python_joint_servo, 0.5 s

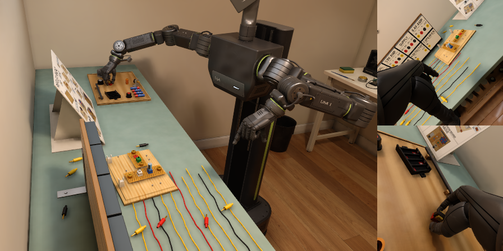R joints 105 99 -123 69 129 -50 -63, 369 -642 20, 0 1 -100, 96 27 0, 13, tips 13 22 104, 13 57 105, 5 37 62, -8 34 55, -18 33 50. L joints 126 104 -109 130 92 -70 2, 379 360 182, 0 0 -100, -91 42 0, 60, tips 13 11 103, 13 -88 104, 5 -36 62, -9 -33 56, -18 -33 51. Torso joints 646. Base. Camera 1073 869 679, -57 -66 -48, -78 62 8
right.servo_j([1.839, 1.722, -2.153, 1.201, 2.249, -0.876, -1.095])
right.gripper.move(0.013)
right.move_thumb(0.013, 0.022, 0.104)
right.move_index(0.013, 0.057, 0.105)
right.move_middle(0.005, 0.037, 0.062)
right.move_ring(-0.008, 0.034, 0.055)
right.move_little(-0.018, 0.033, 0.050)
left.servo_j([2.197, 1.823, -1.906, 2.264, 1.607, -1.228, 0.043])
left.gripper.move(0.060)
left.move_thumb(0.013, 0.011, 0.103)
left.move_index(0.013, -0.088, 0.104)
left.move_middle(0.005, -0.036, 0.062)
left.move_ring(-0.009, -0.033, 0.056)
left.move_little(-0.018, -0.033, 0.051)
torso.move(0.646)
base.move(0.000, 0.000, 0.000)

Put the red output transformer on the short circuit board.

right.servo_j([1.839, 1.721, -2.156, 1.200, 2.251, -0.874, -1.098])
right.gripper.move(0.004)
right.move_thumb(0.013, 0.028, 0.104)
right.move_index(0.013, 0.051, 0.105)
left.move_thumb(0.013, 0.010, 0.103)
left.move_index(0.013, -0.089, 0.104)
left.move_middle(0.005, -0.036, 0.063)
left.move_ring(-0.008, -0.033, 0.056)
left.move_little(-0.018, -0.033, 0.050)
